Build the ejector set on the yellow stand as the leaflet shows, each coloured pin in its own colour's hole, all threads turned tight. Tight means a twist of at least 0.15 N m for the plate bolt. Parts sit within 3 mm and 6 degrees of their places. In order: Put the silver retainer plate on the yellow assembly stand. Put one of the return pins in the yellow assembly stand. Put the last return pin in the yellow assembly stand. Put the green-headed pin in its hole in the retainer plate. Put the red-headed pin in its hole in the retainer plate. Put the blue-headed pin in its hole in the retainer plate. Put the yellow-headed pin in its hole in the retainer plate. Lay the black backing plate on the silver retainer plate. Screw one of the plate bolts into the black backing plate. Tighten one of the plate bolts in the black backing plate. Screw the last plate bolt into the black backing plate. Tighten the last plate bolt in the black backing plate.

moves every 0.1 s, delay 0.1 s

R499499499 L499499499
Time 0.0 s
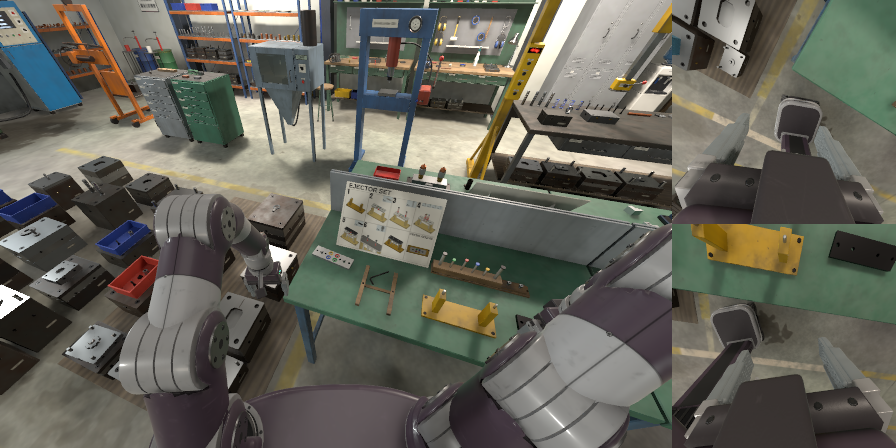C544 R623651305499600499600501502094e581546280 L446675352500600499600500502094e449560314

B501498499
B503491495
B507482490
B511473484
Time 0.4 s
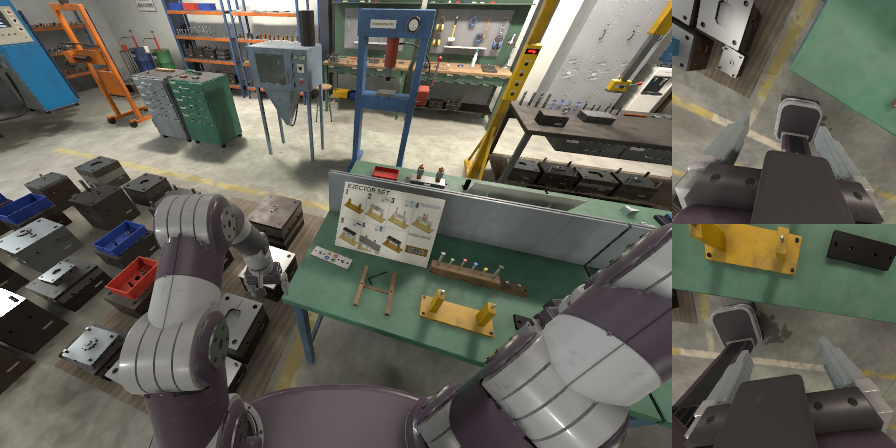C544 R624651306500600499600500502094e582546281 L447675353500600499600500502094e450560314

B514465479
B516457475
B519450471
B521445468
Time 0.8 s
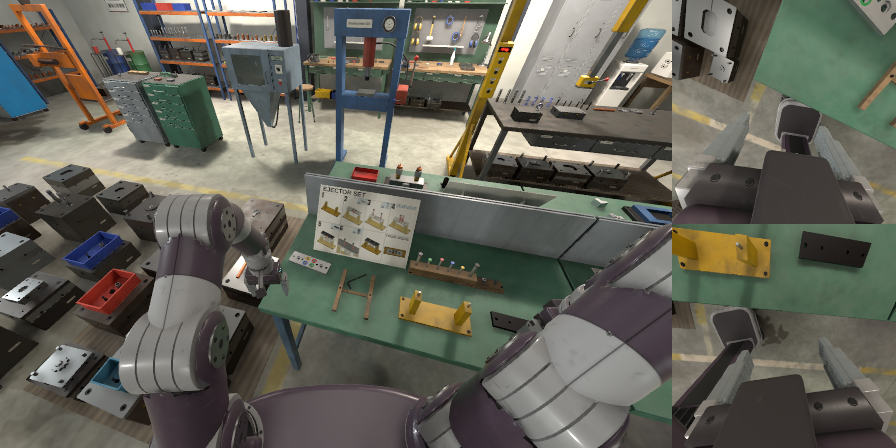C544 R624651305499600499600501502094e579546280 L446675353500600499600500502094e447560312

B522441465
B523437463
B524433461
B524432460
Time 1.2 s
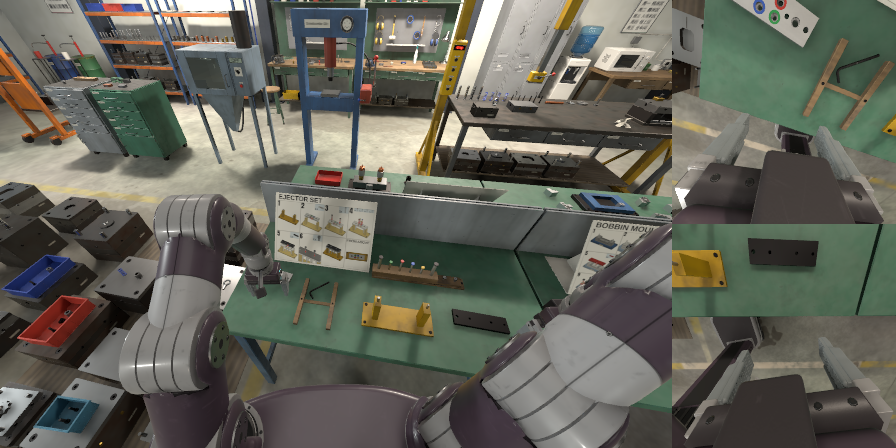C544 R624651305499600499600501502094e578546280 L446675352500600499600500502094e445560311

B525432460
B524435462
B523438464
B522441466
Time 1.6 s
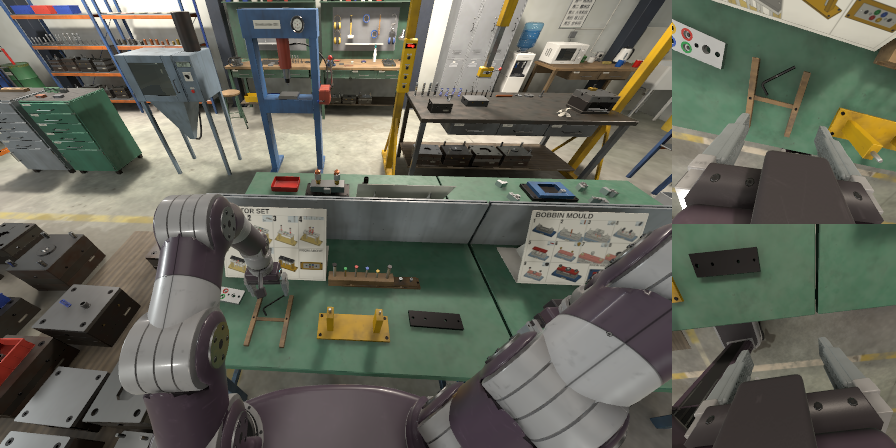C544 R623651305499600499600501502094e576546279 L446675352499600499600501502094e444560311

B520447469
B517453472
B515460476
B512469482
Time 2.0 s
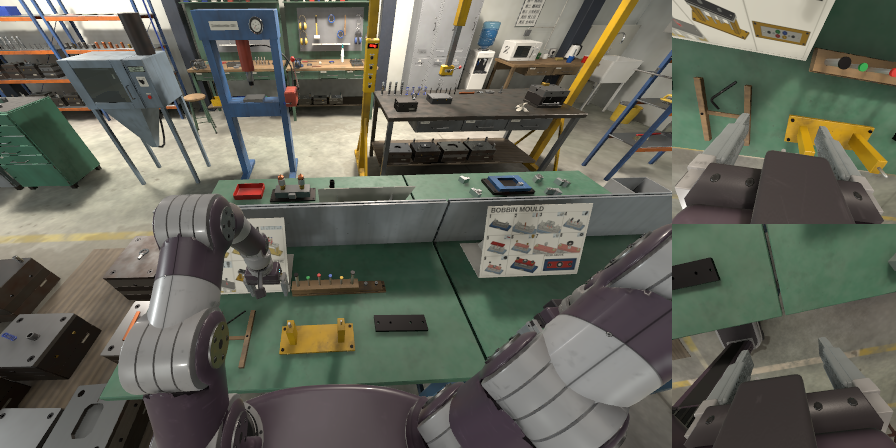C544 R623651305499600499600501502094e577545279 L445675352499600499600501502094e445560312

B509477487
B506486492
hold
hold
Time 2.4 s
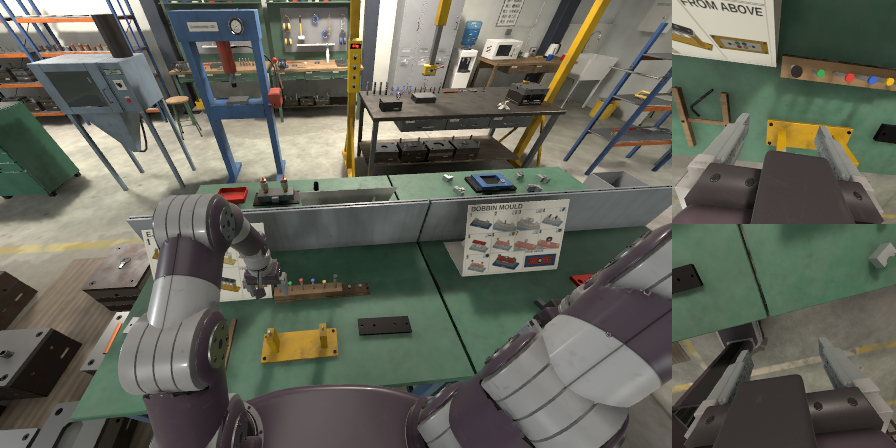C544 R622651305499600499600501502094e579545280 L445674352499600499600501502094e447560313

hold
hold
hold
hold
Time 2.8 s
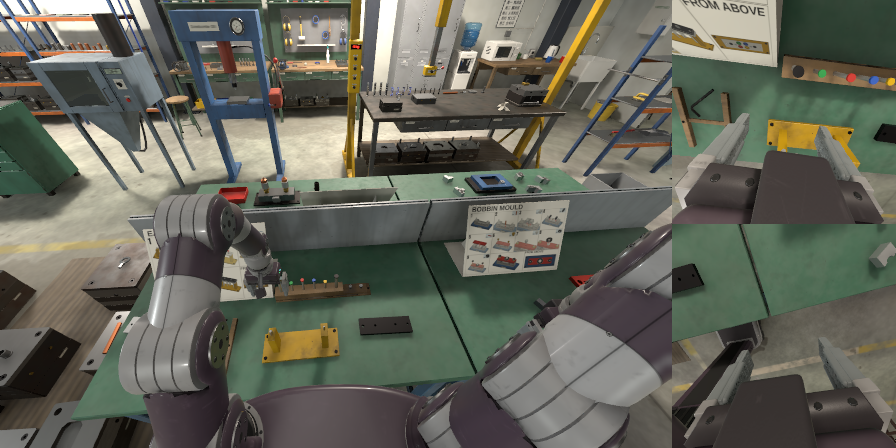C544 R623651305499600499600501502094e581546281 L446675353500600499600500502094e450560314

hold
hold
L497499498500500500482
L493500498500497500500
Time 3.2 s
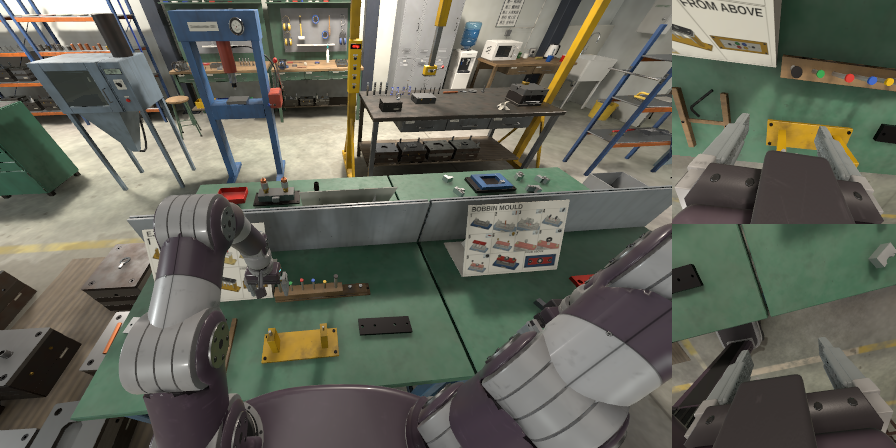C544 R623651305499600499600501502094e581546280 L446675352500600499600500502090e449560314

L486501498500494500500
L474502496500490500500
L462503494500486500500
L453504493501481500500
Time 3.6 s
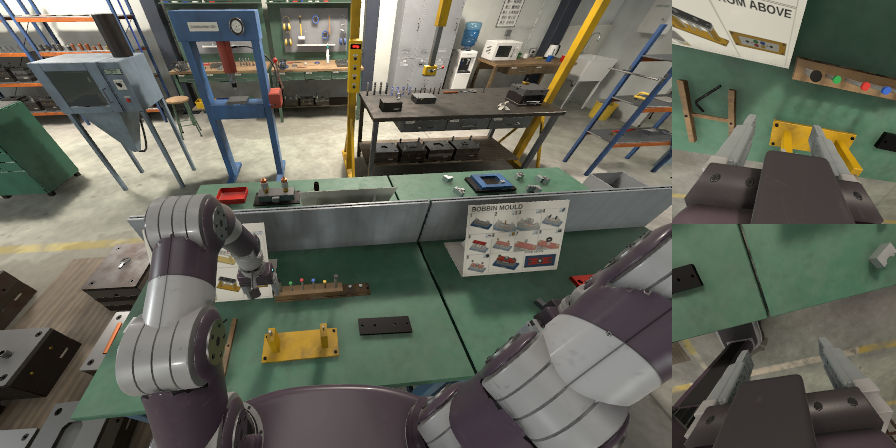C544 R623651305499600499600501502094e581546280 L438675351500600499599500513076e445560314

L448505493501479500500
L446505493500478501500
L446505493500478501500
L446505492500478501500
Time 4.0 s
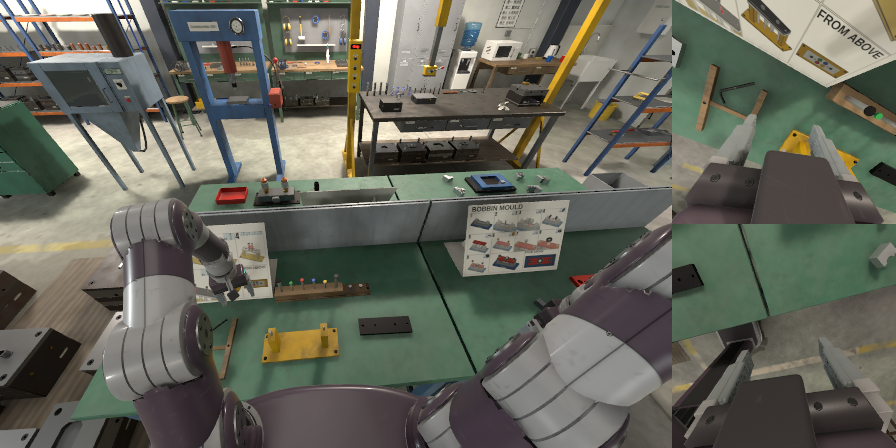C544 R623651305499600499600501502094e581546280 L417678349500600499591500542076e434562313

L446505492500479501500
L446505492500478501500
L446505492500478501500
L446504492500478501500
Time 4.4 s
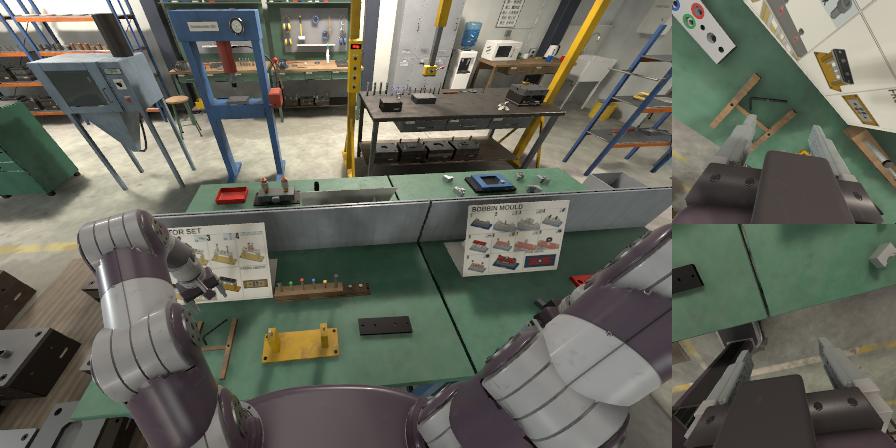C544 R623651305499600499600501502094e581546280 L396680346501600499573500568076e420567311

L446504493501478501500
L447505493501478501500
L446505493500478501500
L447505492500478501500
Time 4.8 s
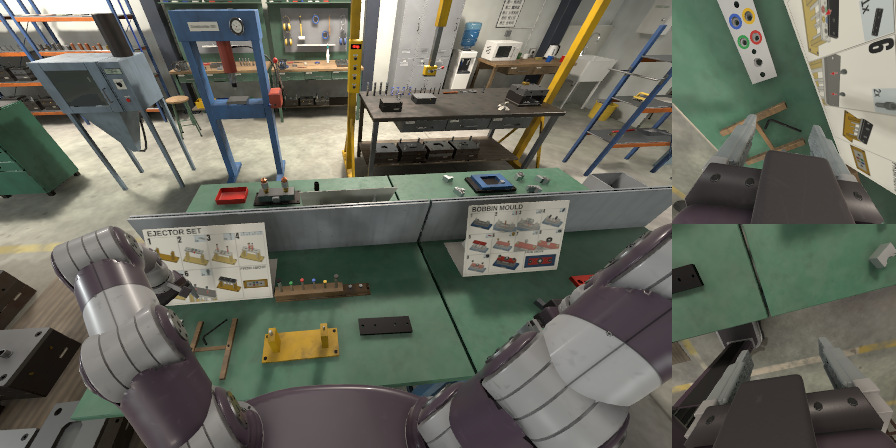C544 R623651305499600499600501502094e581546280 L373682343501600500548500588076e408574308

L447506492501479501500
L449510493501479501500
L453516494500481501500
L462523495500485501500
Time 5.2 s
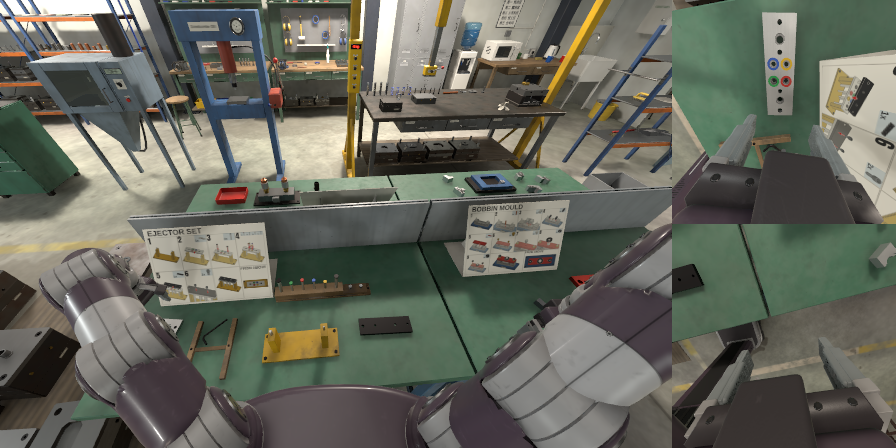C544 R623651305499600499600501502094e581546281 L352686340501600500519500598076e396586306

L473526496500489501500
L485523497501494501500
L494517498501497501500
L499508500
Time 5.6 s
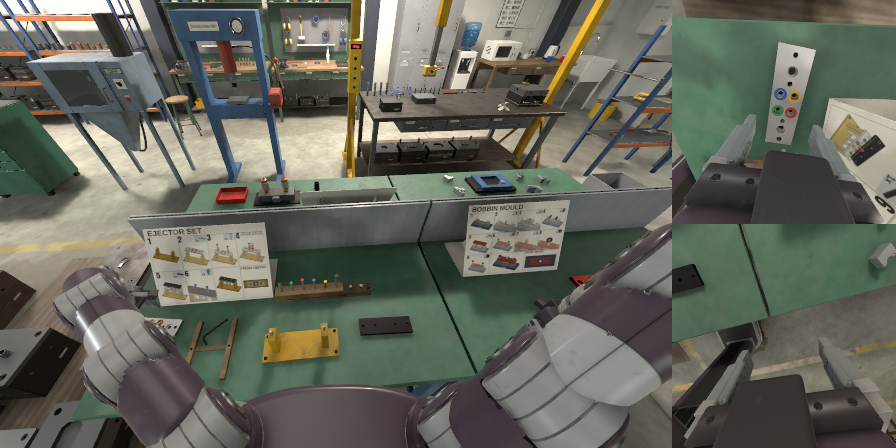C544 R624651305499600499600501502094e582546280 L342696339501600500506500600076e390602304

hold
hold
L500499499
hold
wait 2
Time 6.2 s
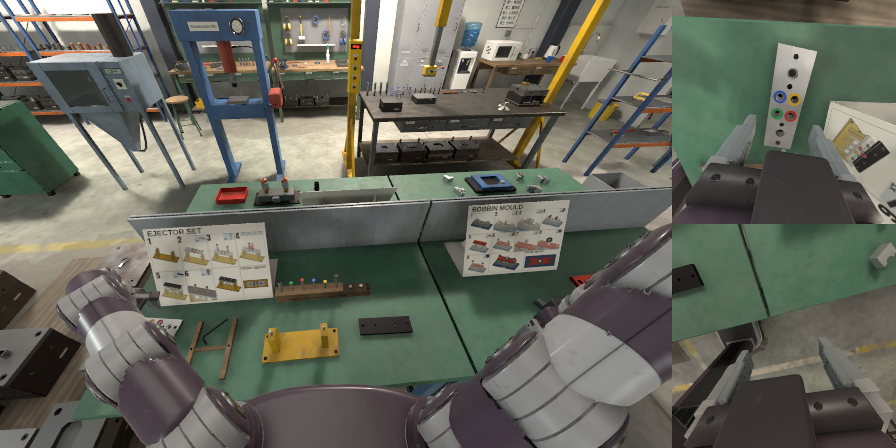C544 R624651305499600499600501502094e581546280 L342698339500600500505500600076e390604305

hold
hold
L501498499
hold
L501498499
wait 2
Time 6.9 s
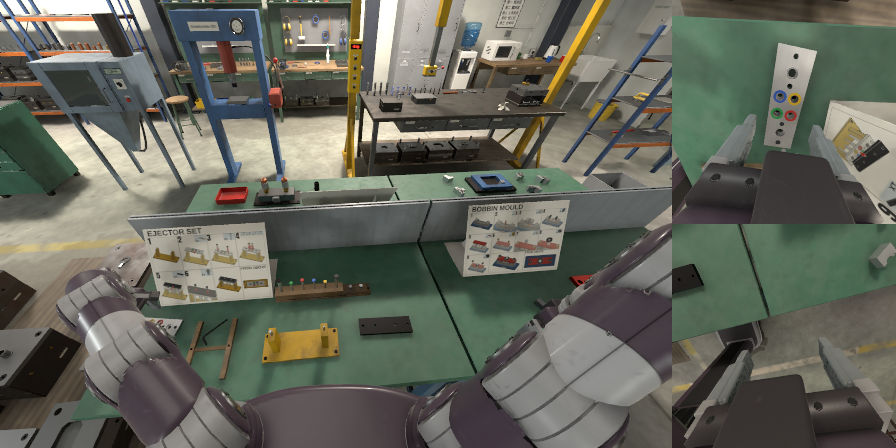C544 R623651305499600499600501502094e581546280 L342697339500600500505500600076e390603305

hold
L499503499
L498508499
L497515499
L498520499
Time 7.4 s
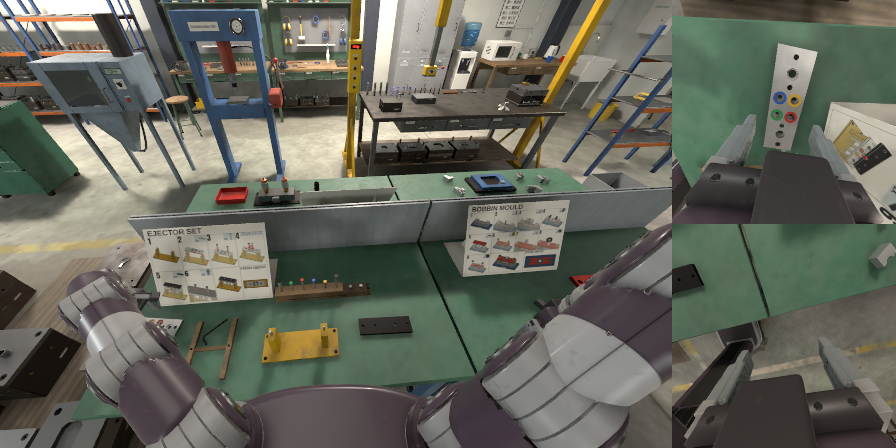C544 R623651305499600499600501502094e581546280 L341699339500600500505500600076e389605305

L499523499499500500500
L500522499
L500518499
L501512499
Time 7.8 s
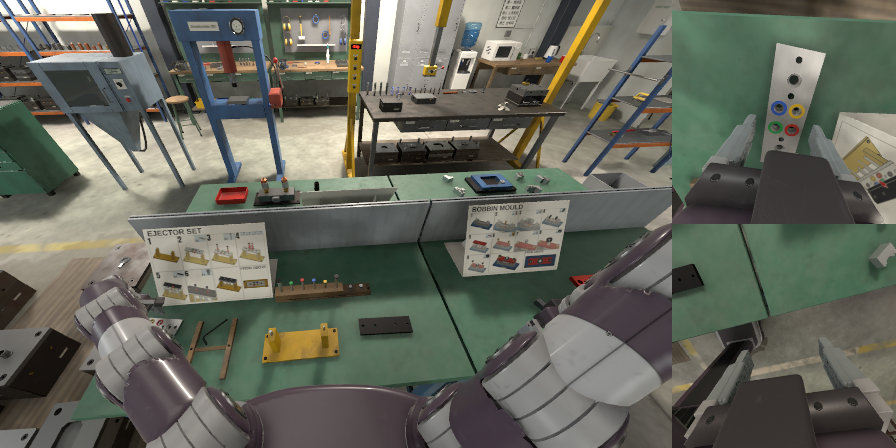C544 R624651305499600499600501502094e582546280 L341708339501600499505501600076e389615305

L500505499501500501500
hold
L501499499
hold
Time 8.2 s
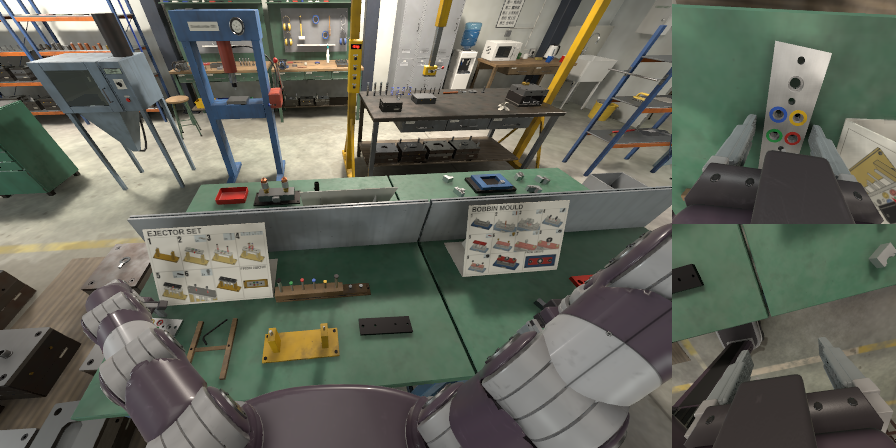C544 R623651305499600499600501502094e581546280 L341712339500600500505500600076e389618305

hold
hold
L500499499500500500460
L500499499500500500460
L500499499500500500460
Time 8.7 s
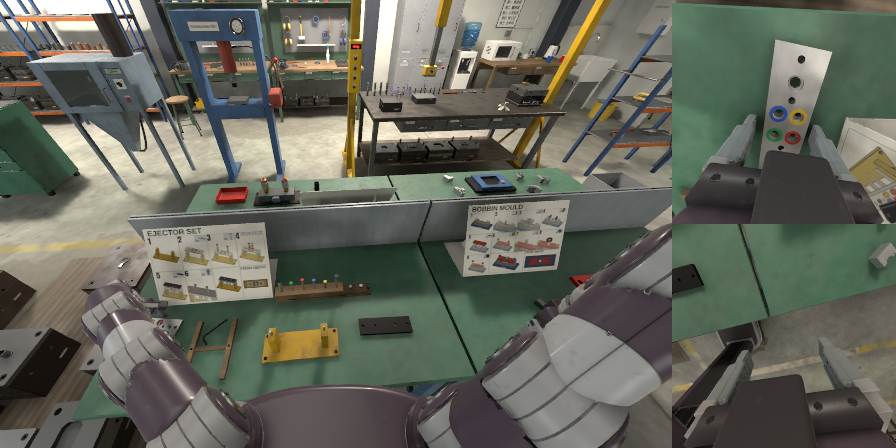C544 R623651305499600499600501502094e581546280 L341712339500600500505500600065e389618305

L501499499500500500490
L501496499500500500490
L501491499500500500490
L501480499
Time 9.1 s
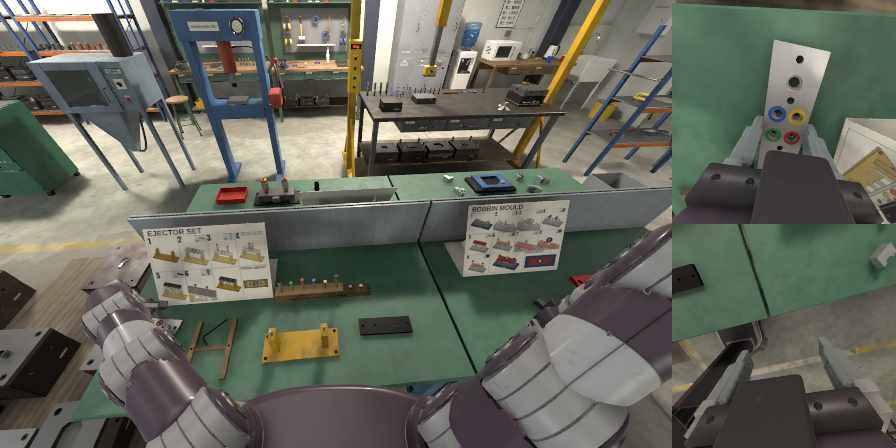C544 R624651305499600499600501502094e582546280 L341712339500600500505500600056e389618305

L502465500
L509455499500501501500
L518448497
L529452496500502500500
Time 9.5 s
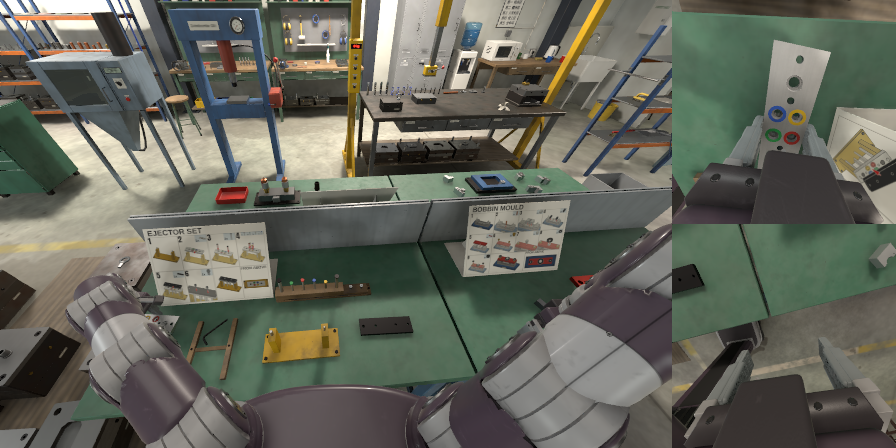C544 R624651305500600499600500502094e582546280 L343702338500600500506500600056e390606305

L540463495500503500500
L549475494500503499500
L554481493500504499500
L555486493500505499500
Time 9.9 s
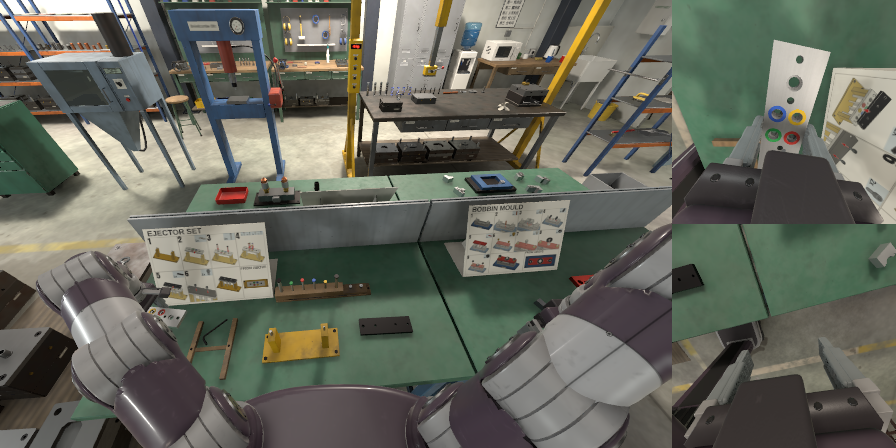C544 R624651305499600499600501502094e582546280 L358688337499600500509500600056e398583304

L556488493499506500500
L557488494499509500500
L557488496500514499500
L556489498500520499500
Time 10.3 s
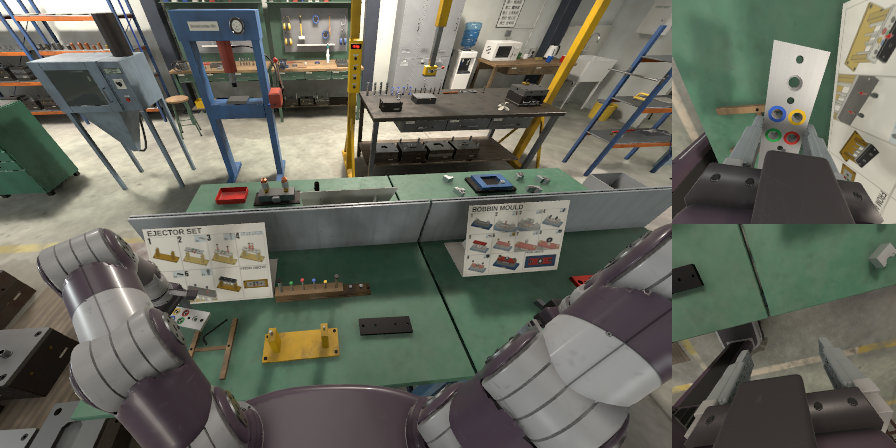C544 R624651305500600499600500502094e582546280 L381684335499600500519500598056e410571305

L555489499500526499500
L553490501500531500500
L549490504500534500500
L545491505499536500500
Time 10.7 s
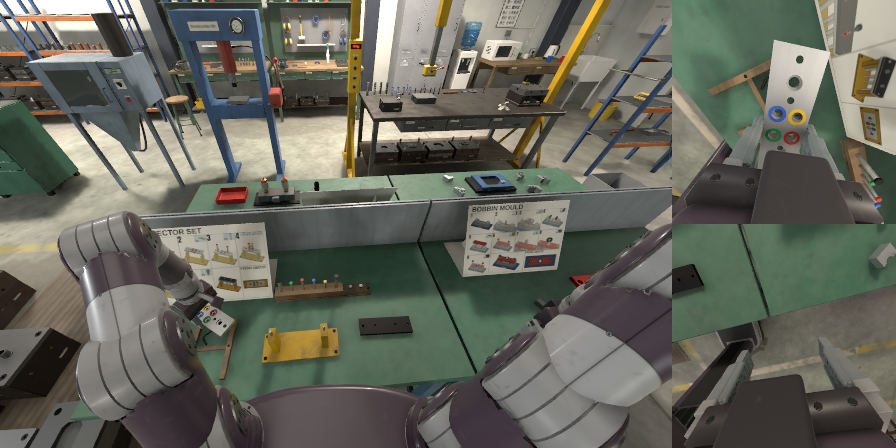C544 R623651305499600499600501502094e581546280 L403681335500600500553500585056e423563306

L540491506500537500500
L536492506500537500500
L532492506500536500500
L530493506500537500500
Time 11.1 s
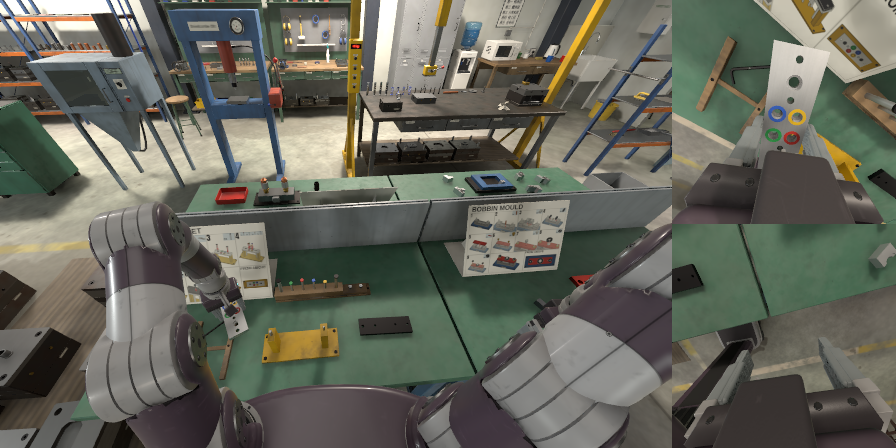C544 R623651305499600499600501502094e581546280 L420679338499600500589501546056e433560307

L529493507500537499500
L528493507500537499500
L527493508501537500500
L527493508501537500500
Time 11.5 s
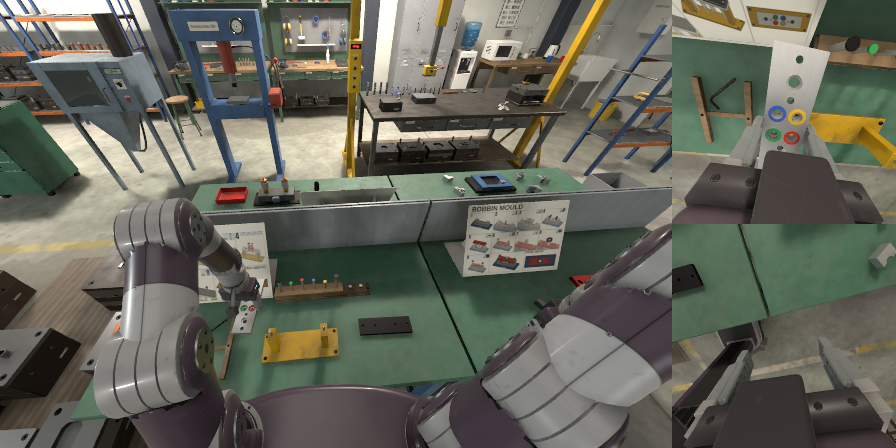C544 R623651305499600499600501502094e581546280 L433677341500600499600500493056e441559309

L528492508501537500500
L528493508501537500500
L527493508501537500500
L527493507500538500500
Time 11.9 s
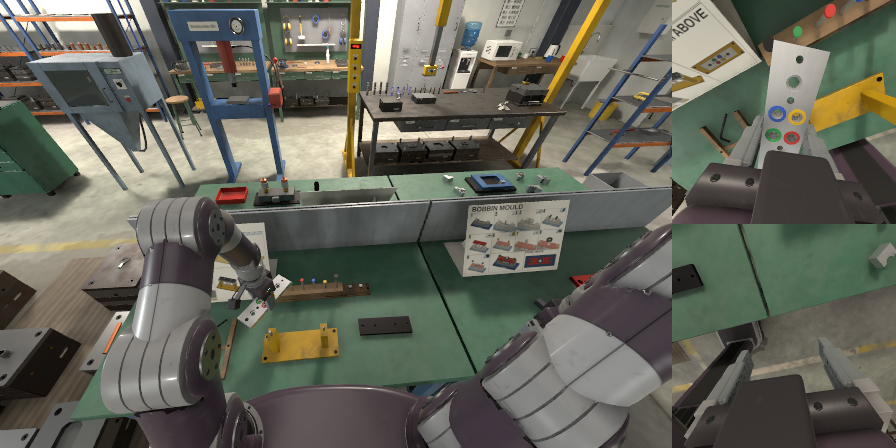C544 R623651305499600499600501502094e581546280 L444675345500600500582500443056e448558309

L527492508501537500500
L526493508501536499500
L525493507501533499500
L520494506501528500500
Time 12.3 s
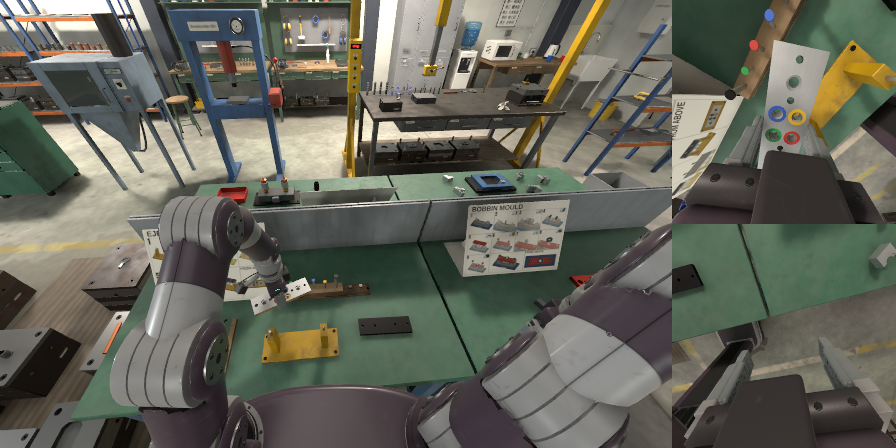C544 R623651305499600499600501502094e581546280 L455674348500600500540500408056e454558310

L514495504500520500500
L508496502500511499500
hold
L500496499501501500500
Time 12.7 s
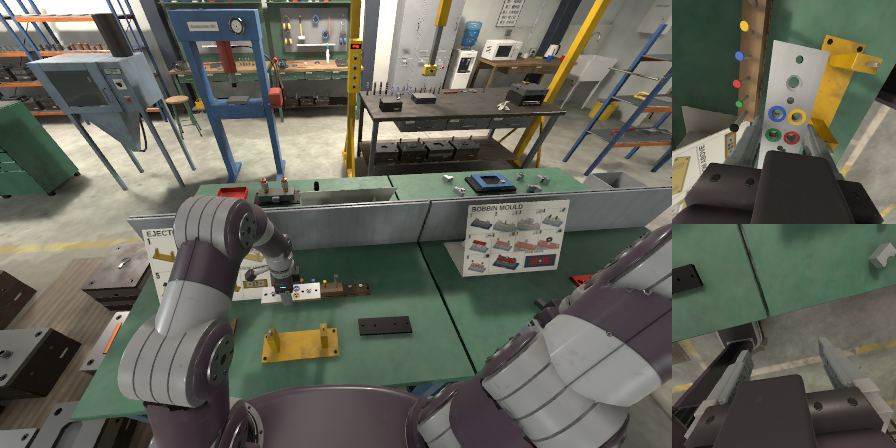C544 R623651305499600499600501502094e581546280 L462673350500600499510499401056e458559311

hold
hold
L499496499500500499500
hold
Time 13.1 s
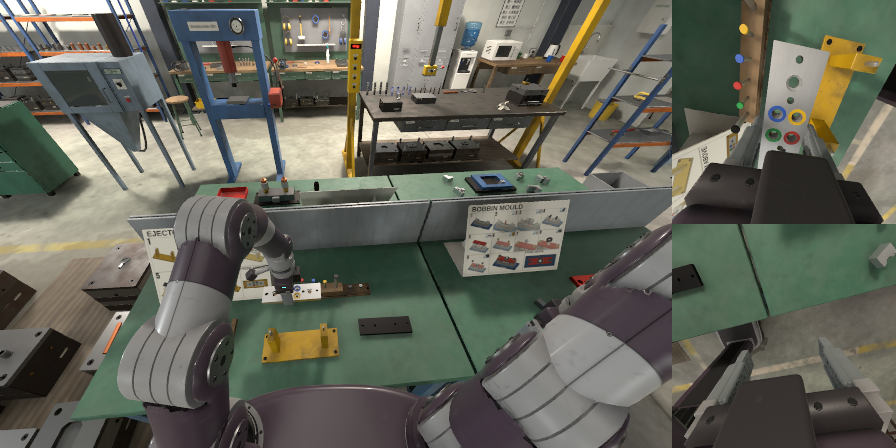C544 R623651305499600499600501502094e581546280 L462673350499600500509500400056e458558310

hold
L499497499
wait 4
L499497498
L498497498
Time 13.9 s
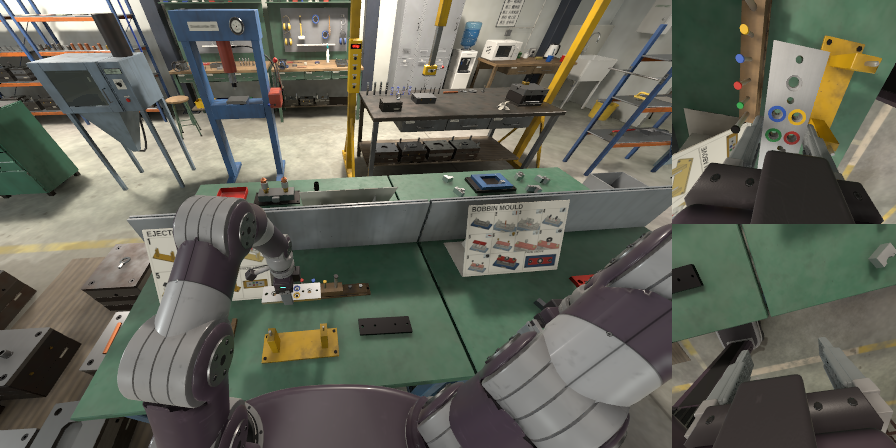C544 R623651305499600499600501502094e581546280 L462673350500600500509500400056e458558310

hold
hold
hold
L501496493
L503496485
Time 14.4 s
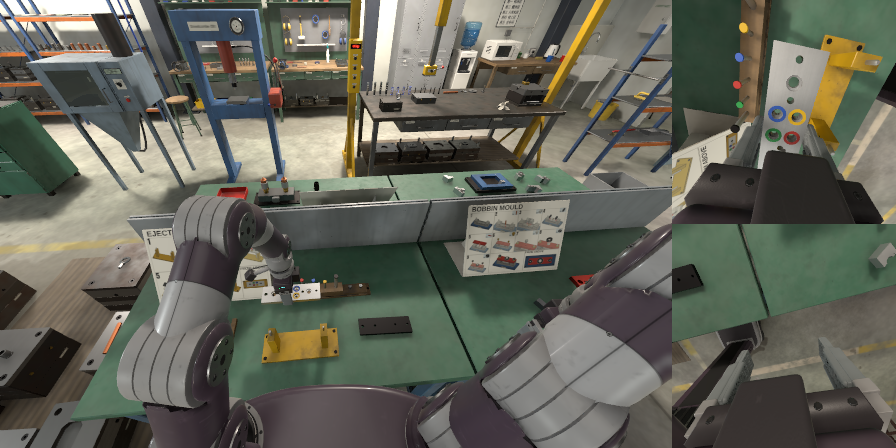C544 R623651305499600499600501502094e581546280 L462673350500600500509500400056e458558310

Re500501500 L506497472e504490492
L508497462499500499500
L509497456
L509497456
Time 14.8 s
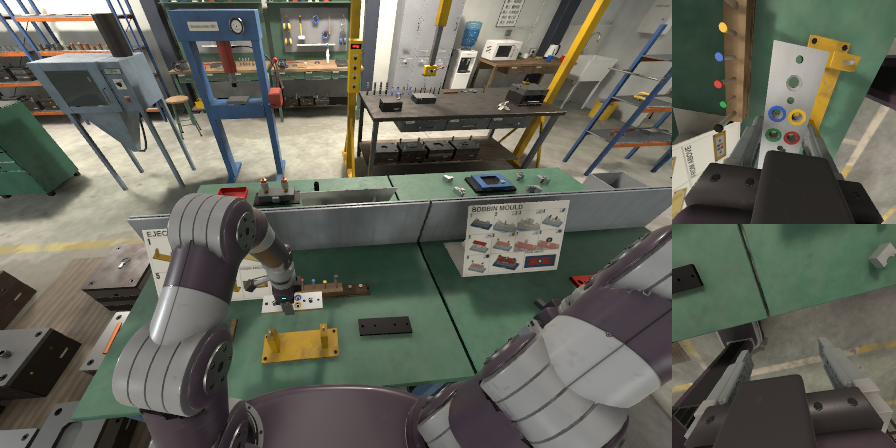C544 R623652305499600499600501502094e581546280 L464673340500600500510500400056e460555306

L507503463
L504509473499500499500
L502512486
L500511495
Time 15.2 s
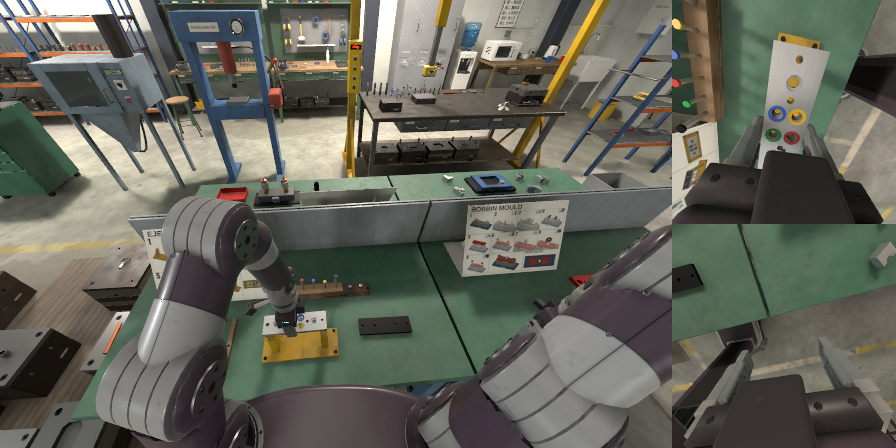C544 R623652305499600499600501502094e581546281 L468676326501600500510499400056e462553303

L499508499
L499504499
L499501498
L498499498
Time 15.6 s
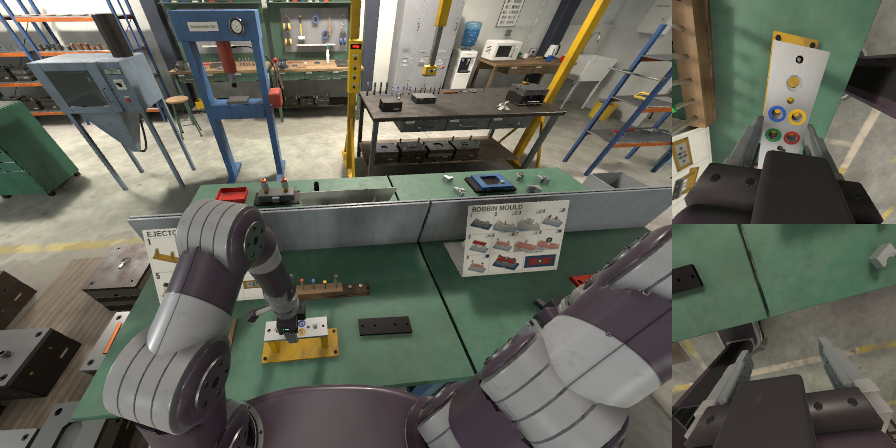C544 R623652305499600499600501502094e581546280 L468681325502600499509499400056e463556305

hold
hold
L499501498
L499505498
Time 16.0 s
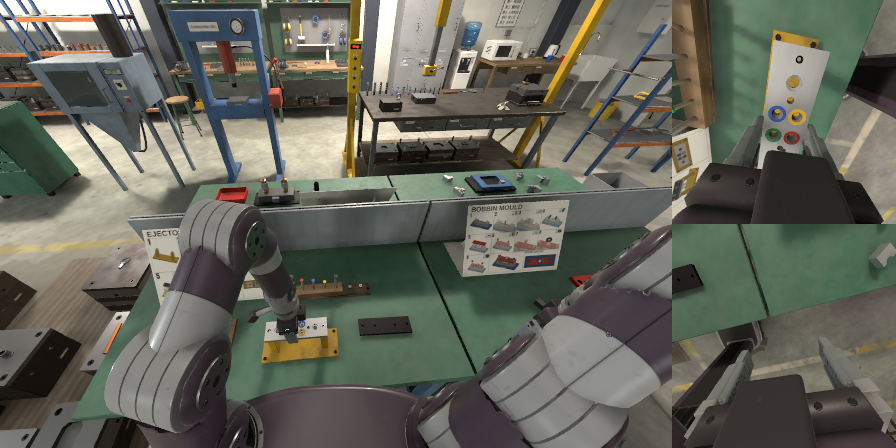C544 R623652305499600499600501502094e580546280 L468681325501600499509499400056e463557305

L498507498
L498506498
L499503498
hold
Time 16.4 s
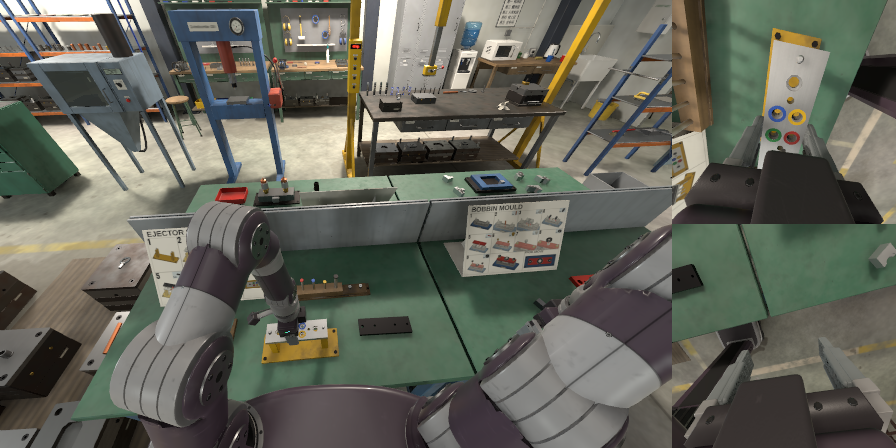C544 R623652305499600499600501502094e580546280 L468685325502600499509499400056e463560308

hold
L498499498
L498501498500500500514
hold
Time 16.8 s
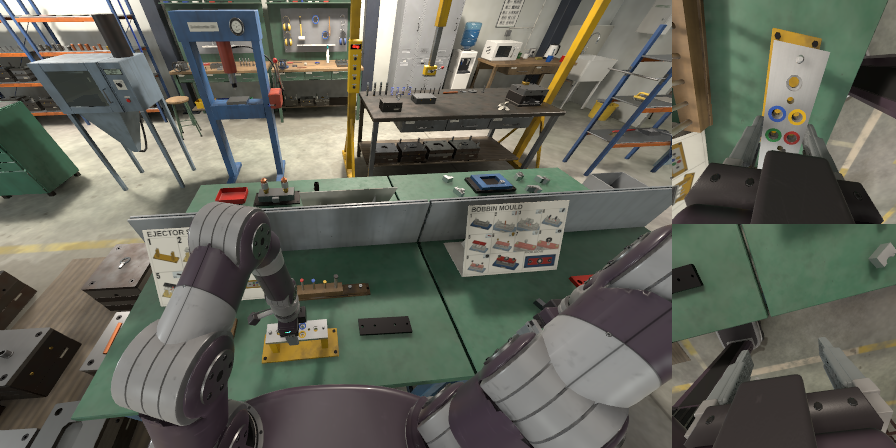C544 R623652305499600499600501502094e581546280 L468685325502600499509499400056e463560308

hold
L499500499
L499499499
L499493499
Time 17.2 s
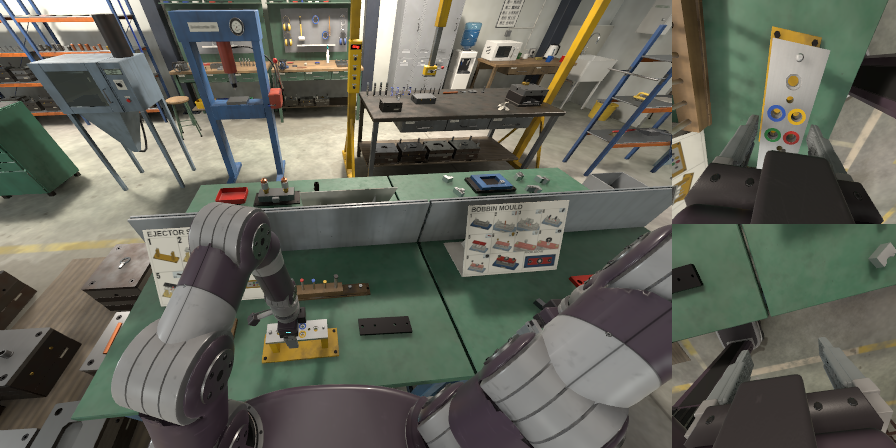C544 R623652305499600499600501502094e581546280 L468685325502600499509499400070e464560309

L500486501500500500460
L505481507500500500460
L511480517500500500460
L519485530
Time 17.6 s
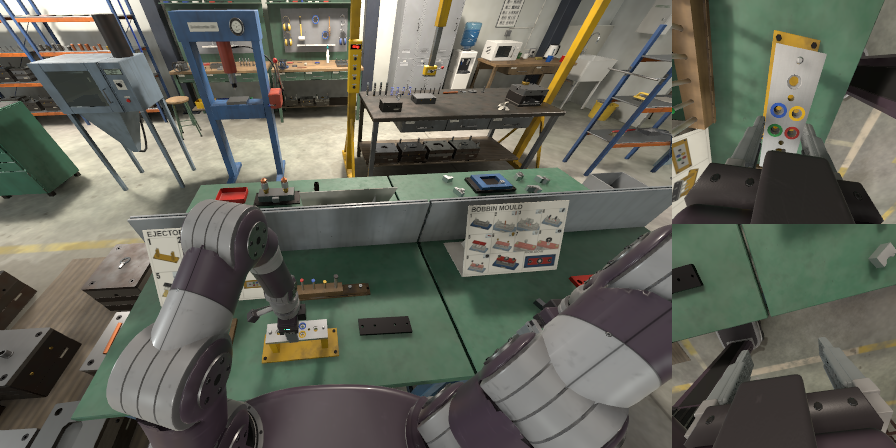C544 R623652305499600499600501502094e581546280 L469681326501600499509499400038e463557306

L525492539500500500500
L528496544
L529498546
L529499547
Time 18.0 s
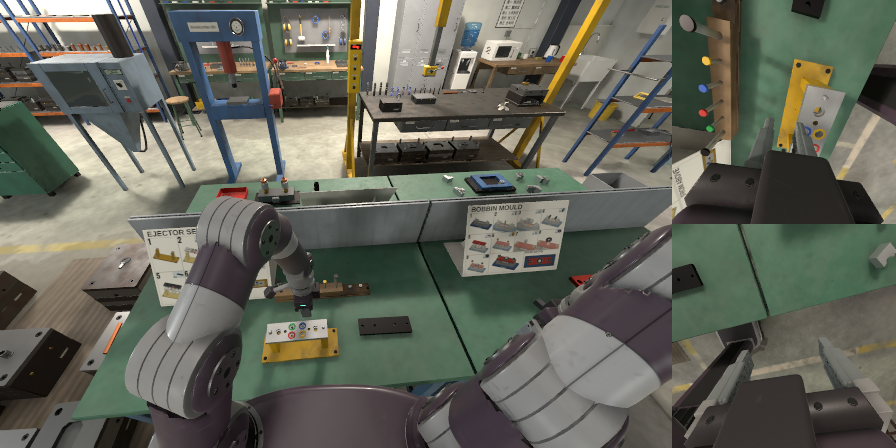C544 R623652305499600499600501502094e581546280 L478676341501600499509499400029e468558309

L529500546501500500500
L529499546
L528500544
L524505537
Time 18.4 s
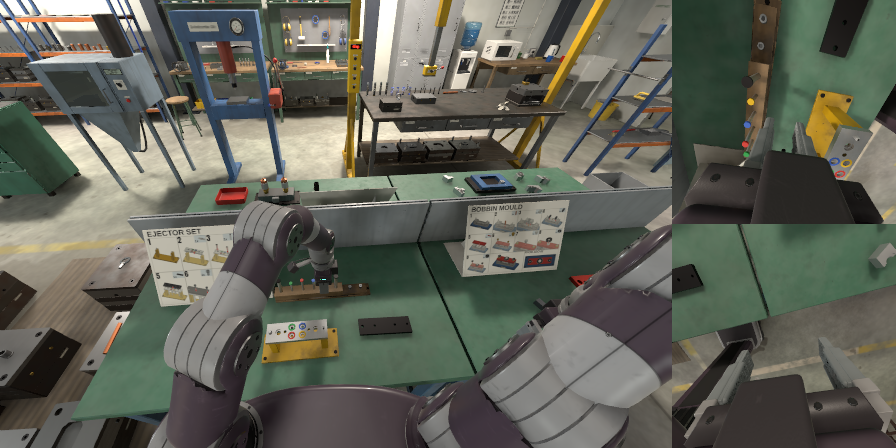C544 R623652305499600499600501502094e580546280 L490676362500600499509499400029e475568317

L518512529
L511518518
L505521508
L501518502
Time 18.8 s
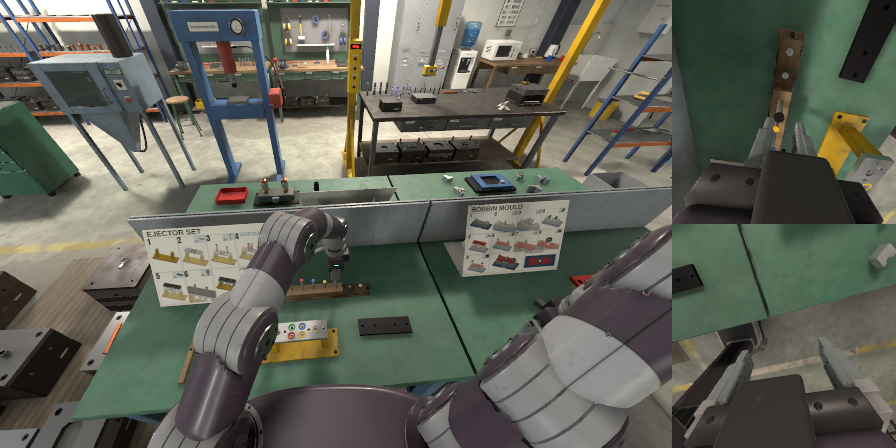C544 R623652305499600499600501502094e580546280 L498680374500600499509499400029e479580324

L499513499
L499506499
hold
hold
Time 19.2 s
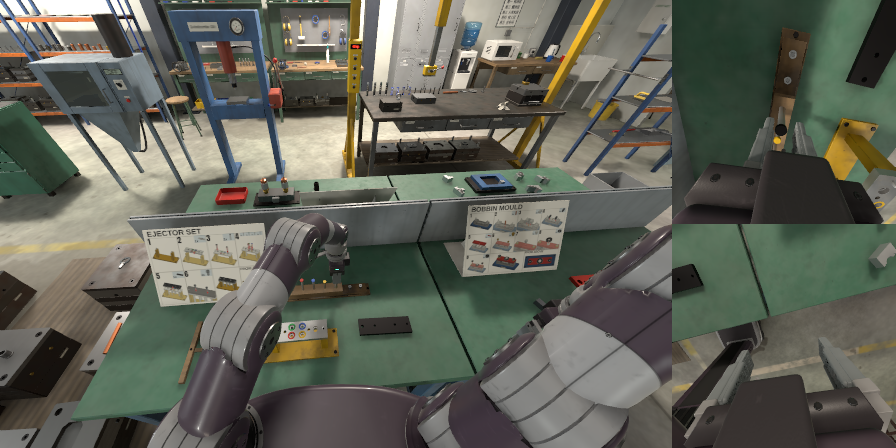C544 R623652305499600499600501502094e580546280 L499686375500600500509500400029e480584326

hold
hold
L499499501
L499499502
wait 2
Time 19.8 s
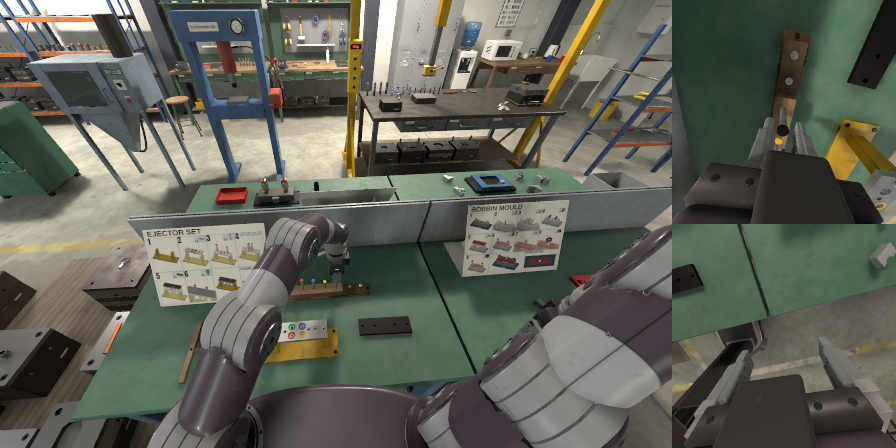C544 R623652305499600499600501502094e580546280 L499686376500600500509500400029e480585326

L499499499500500500471
hold
hold
hold
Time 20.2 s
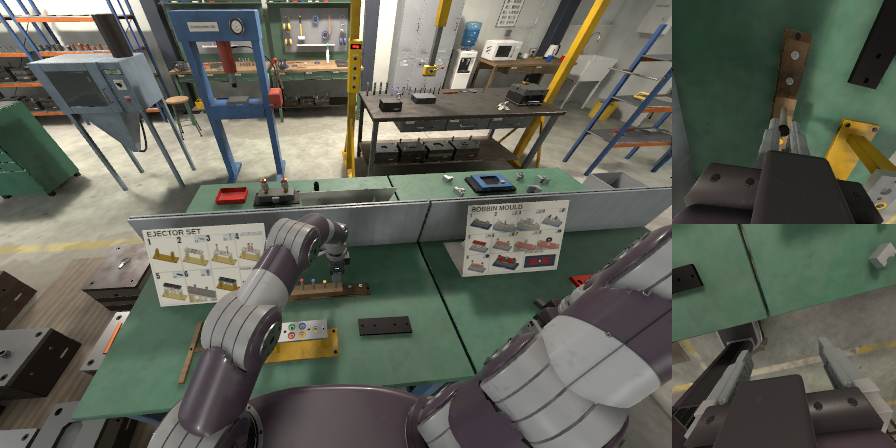C544 R623652305499600499600501502094e580546280 L499686376500600500509500400016e480585326

L499498499
L499493499
L499485499
L499472499
L499461497
